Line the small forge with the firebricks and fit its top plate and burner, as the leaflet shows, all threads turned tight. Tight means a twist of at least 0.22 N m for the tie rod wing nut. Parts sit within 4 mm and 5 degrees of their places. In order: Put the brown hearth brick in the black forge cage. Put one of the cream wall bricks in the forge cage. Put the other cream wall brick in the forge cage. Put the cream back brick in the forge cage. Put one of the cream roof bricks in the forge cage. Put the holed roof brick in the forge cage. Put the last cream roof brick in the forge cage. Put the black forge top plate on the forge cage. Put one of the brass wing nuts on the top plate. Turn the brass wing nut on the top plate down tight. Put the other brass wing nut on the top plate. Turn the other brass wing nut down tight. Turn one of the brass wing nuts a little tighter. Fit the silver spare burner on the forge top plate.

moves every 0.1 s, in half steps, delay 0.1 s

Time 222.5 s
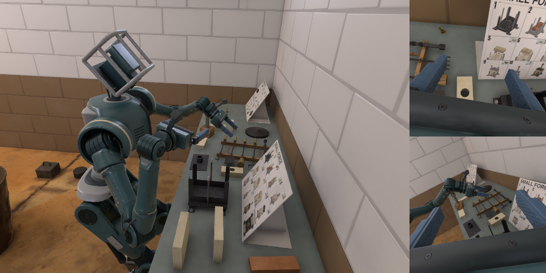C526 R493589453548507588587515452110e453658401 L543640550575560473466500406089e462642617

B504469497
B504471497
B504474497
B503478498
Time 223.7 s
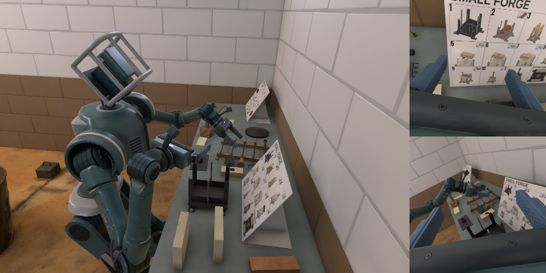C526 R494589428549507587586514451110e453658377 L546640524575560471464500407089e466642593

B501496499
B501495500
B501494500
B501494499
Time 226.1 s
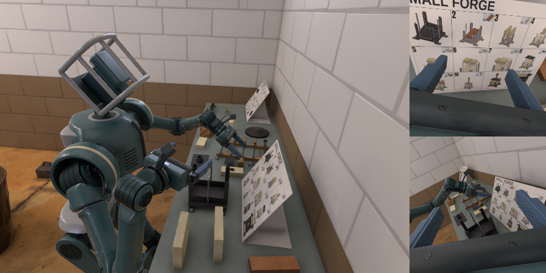C526 R494589405550507586585514449110e453658355 L548639500574560470463500407089e469642571

B501493499
B501494499
B501495499
B500495500
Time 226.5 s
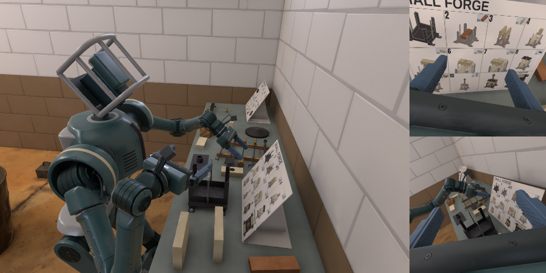C526 R494589402551507586585515449110e453658352 L548640497574560470462500407089e469642567

B500496500
B500497500
hold
hold
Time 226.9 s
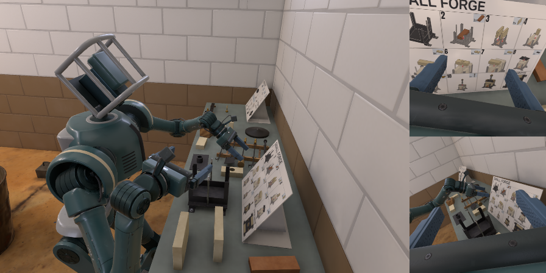C526 R494589400551507586585514449110e453658350 L548639495574560470462500407089e469642566

hold
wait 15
R524530501491508505500 L490482515500502498500
R551564504483518512500 L478462533498504496513
R571592508476526517500 L467446548497506494500
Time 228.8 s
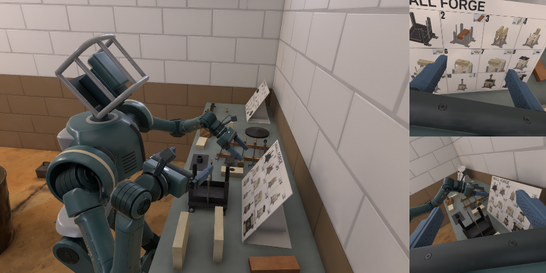C526 R496591400552510585583514447110e452658350 L548638496574560469462500408089e469641567

R581606507470530520500e477512497 L464440552497506494520
R587612504468532522500e486506498 L467442550498506496500
R587614504470532522500e494502499 L473452543498506496500
R587616502471532525500e506500503 L479464531
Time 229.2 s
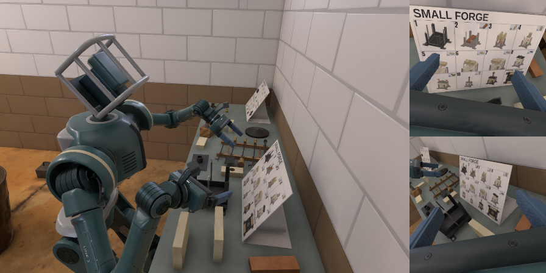C526 R512612402565533569569512429110e447660349 L540627506575556465458500409110e459632577

R585616502473532527489 L486478520500504498500
R585614502475534529500 L495488511
R585612502477534531479
R583612503479534531500
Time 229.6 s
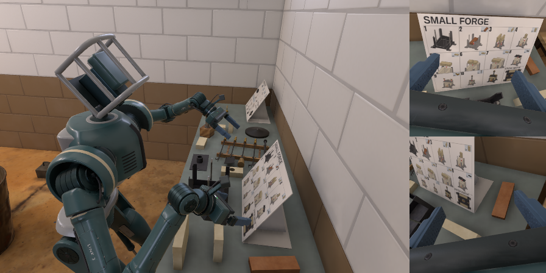C526 R530636403569557544549508413100e451660351 L537621511575555463456500410110e453627581

R581612503482532532500e554502550
R579610503486532534500e557500560
R577608505488532536500e561490559
R571600506488530532500e561470541
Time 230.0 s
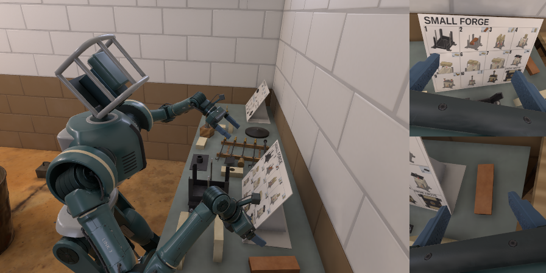C526 R547660404560577520527505404089e462660361 L537621511575555463456500410110e453627581

R561586503489528527500e559456525
R544562501492522521500e545462521
R530540501497514512500e532474516
R516518502499506506500e515486508
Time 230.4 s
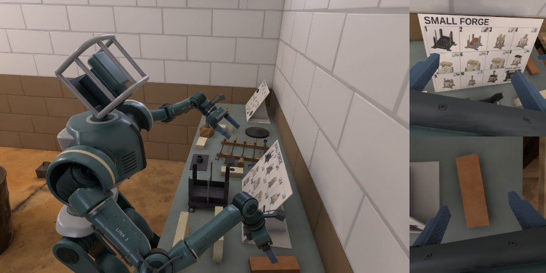C526 R560678405545589503507500400089e473653368 L537621511575555463456500410110e453627581

hold
hold
hold
R509526507502500500497
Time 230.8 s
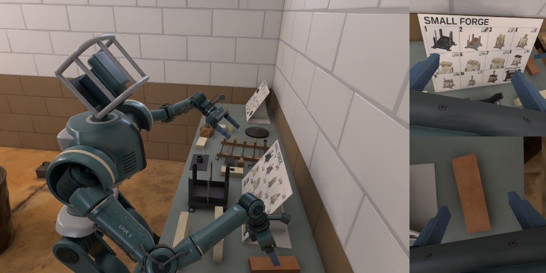C526 R562681406542591502505500400089e475651369 L537621511575555463456500410110e453627581

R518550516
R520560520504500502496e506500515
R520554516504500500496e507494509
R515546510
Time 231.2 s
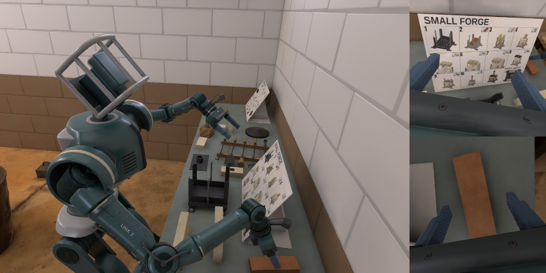C526 R565689409541591503505501400083e476652372 L537621511575555463456500410110e453627581

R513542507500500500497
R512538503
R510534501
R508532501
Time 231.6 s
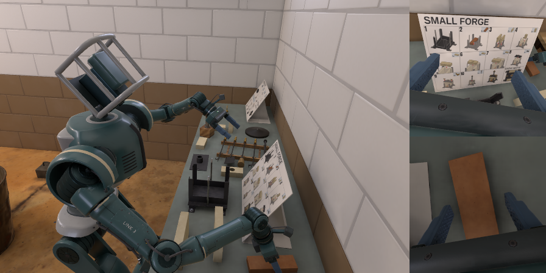C526 R568698410541591504505502400079e477652375 L537621511575555463456500410110e453627581

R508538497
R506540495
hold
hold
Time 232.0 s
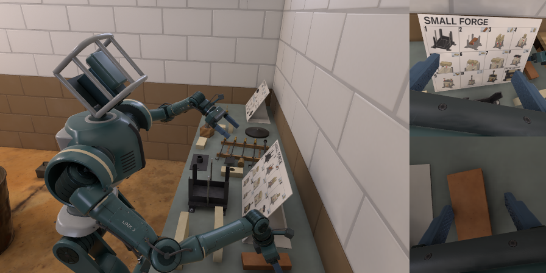C526 R569699411542590507506505400078e477652376 L536621511575554463456500410110e453627581

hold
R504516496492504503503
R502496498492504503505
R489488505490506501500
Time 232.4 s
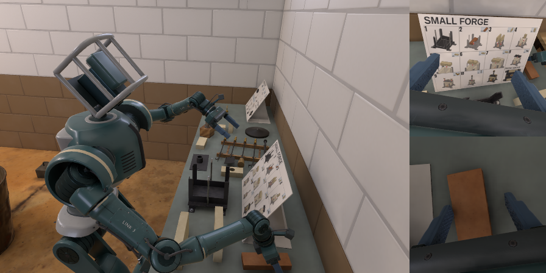C526 R569699411542591508506506400081e478652376 L537621511575554463456500410110e453627581

R473488509490508499500
R463504514490508501500e492502485
R467524514490506501496e496498484
R483538508e498502496
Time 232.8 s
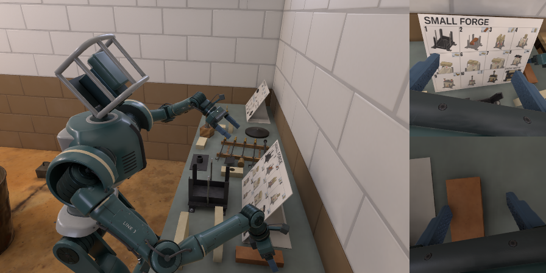C526 R564698413541591501502500400083e477652374 L537621511575555463456500410110e453627581

R494554503498500504496
R500568498
R502578496
R501580494
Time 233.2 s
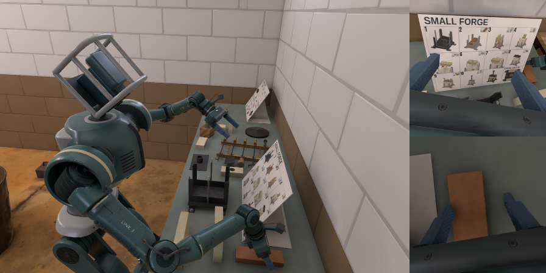C526 R563699414544590501501501400075e476651373 L536620511575554463455500410110e453627581

R508510499500500502500
hold
hold
hold
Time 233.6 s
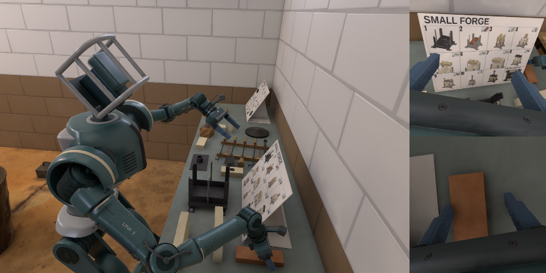C526 R565699415543590506502506400077e476652372 L538622511575555463456500410110e453627581

hold
R498506500496500502504
R498492500
R498478502498498500503
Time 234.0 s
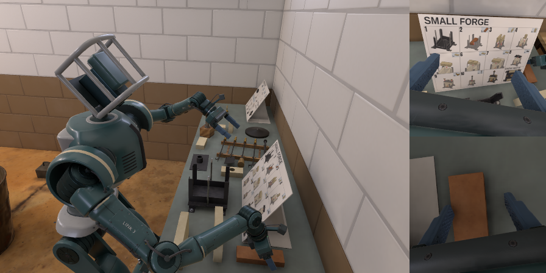C526 R565699414544590504501504400080e477651373 L537621511575555463456500410110e453627581

R502466502
R500470498500500500500
R500484500
hold
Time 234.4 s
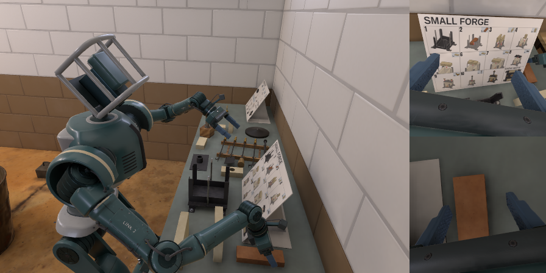C526 R565693415544590503502503400083e477650372 L537621511575555463456500410110e453627581

R500500500 L500502500
hold
hold
hold
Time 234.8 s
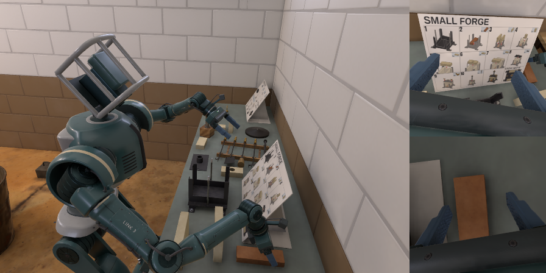C526 R565693415543590503502503400083e478649372 L537621511575555463456500410110e453627581

hold
R500502498
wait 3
R481500512498510502500
R462502522496520502500
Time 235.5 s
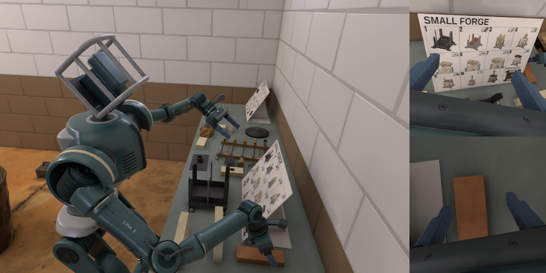C526 R565693414543590503502503400083e477650371 L537621511575555463456500410110e453627581

R465512524496518502500
R480524514498512502500e497506506
R493534505e500498500
R498538500e498500498
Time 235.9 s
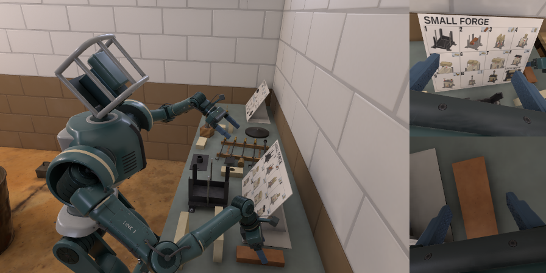C526 R558695418542591497490501401083e476652373 L537621511575555463456500410110e453627581

R500536500
R500530500
R500518500
hold
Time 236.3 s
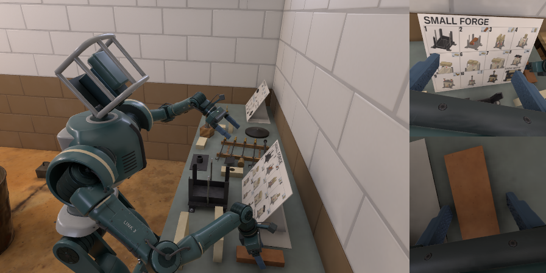C526 R558703418542591496489501401083e476652373 L537621511575555463456500410110e453627581

hold
hold
R500500500500500500460
R500500500500500500460
R500500500500500500460
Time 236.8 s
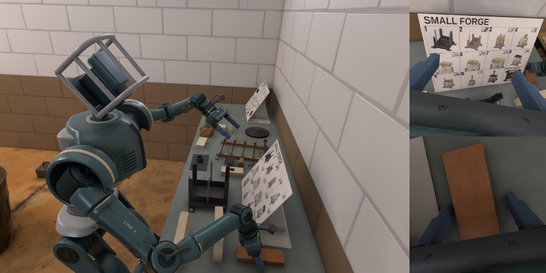C526 R558703418542591496489501401077e476653373 L537621511575555463456500410110e453627581

R500500500500500500460
R500500500500500500460
R500500498500500500460
R500500498500500500490
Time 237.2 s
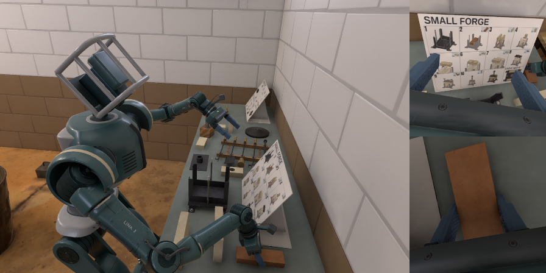C526 R558703418542591497490501401055e476653373 L537621511575555463456500410110e453627581

R500500498500500500490
R500492500500500500490
R500480500
R500462502
R500448502
R500448502
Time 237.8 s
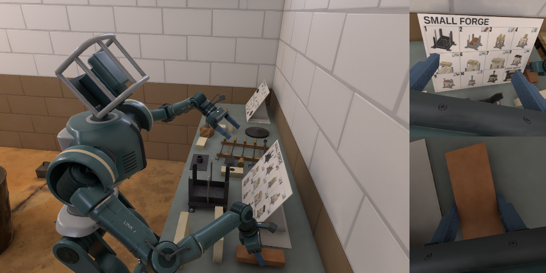C526 R558700418541591496489501401055e476652373 L537621511575555463456500410110e453627581

R500460500
R500476500
hold
hold
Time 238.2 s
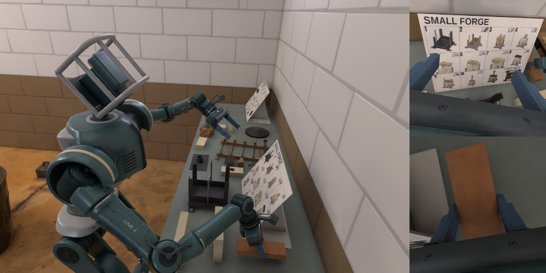C526 R558693418541591496490501401055e477649371 L537621511575555463456500410110e453627581

hold
R496466500500504500500
R492434499500506500500
R492402499500508498500
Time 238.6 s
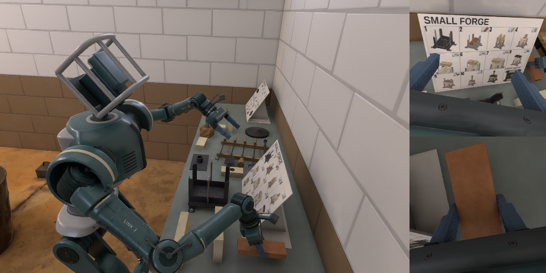C526 R558690418541591496489501401055e478649371 L538621511575555463456500410110e453627581

R490392499500510500500
R492380499500512500500e529442493
R490378499500512500500e533424488
R490376499500512498500e531416488
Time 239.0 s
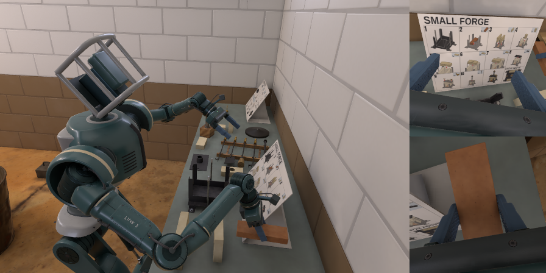C526 R556669418541591493482501402055e482640370 L537621511575555463456500410110e453627581

R490380497500512500500e527410491
R490394497500510500500e521408490
R492410497500508500500e513424492
R494434499500506500500e508444497
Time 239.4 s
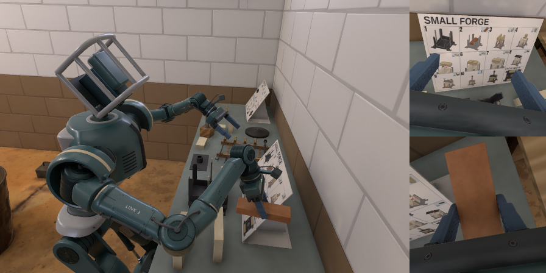C526 R554645417541591489474500403055e488622367 L537621511575555463456500410110e453627581

R496456500500504500500e504454496
R498476500
hold
hold
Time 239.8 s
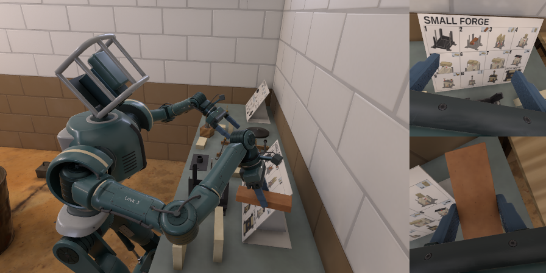C526 R553635417540591488471500404055e489612367 L537621511575555463456500410110e453627581

hold
B498501501
B494505504
B489511510
B483517516
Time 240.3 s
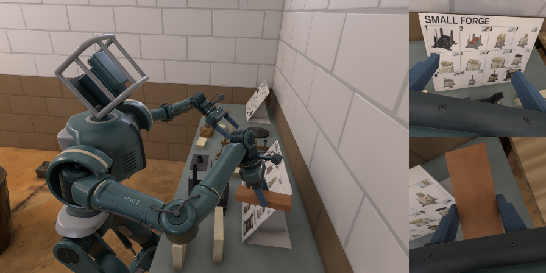C526 R553635418540591488472500404055e488612368 L536621512575555463456500410110e452627582

B477522521
B472526525
B468529528
B465532531
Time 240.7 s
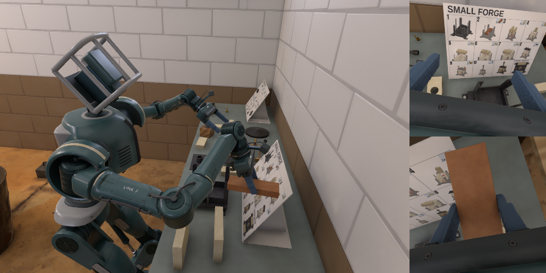C526 R546635436541591490477500403055e485612382 L524621529577555468461500408110e436627594

B463535533
B461536534
B461535534
B462534534
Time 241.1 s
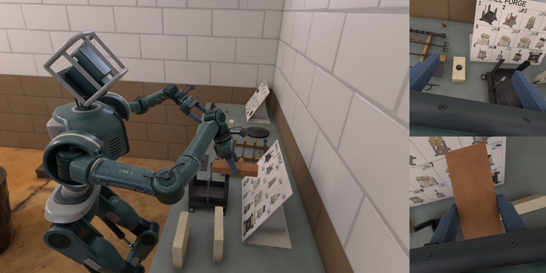C526 R532635464542591494487500401055e477612405 L502621555580555475470500405110e407627611

B465532532
B468530529
B472527526
B476523522
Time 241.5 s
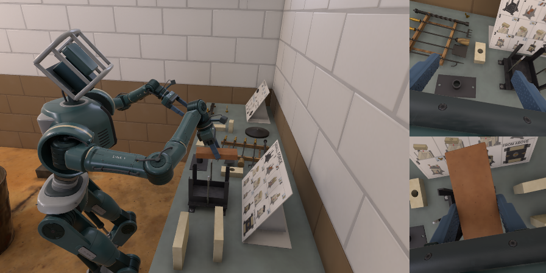C526 R516635491542591498496500400055e467612426 L478621578582555483479500402110e378627625

B481518517
B487512512
B493506507
R500498498
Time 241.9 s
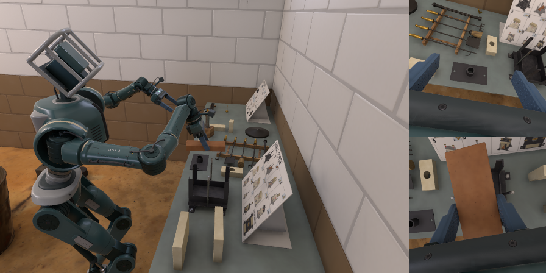C526 R506635505542591500501500400055e460612438 L463621590583555487485500401110e361627632

hold
hold
hold
hold
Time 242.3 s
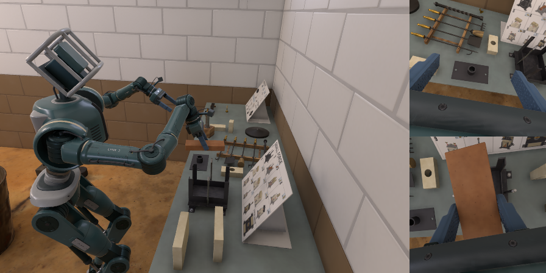C526 R506635506542591501502500400055e460612438 L462621591583555488485500401110e360627632

R507524497500504500500
R515554495500508500500
R522582492500510500500
R524588491500512498500
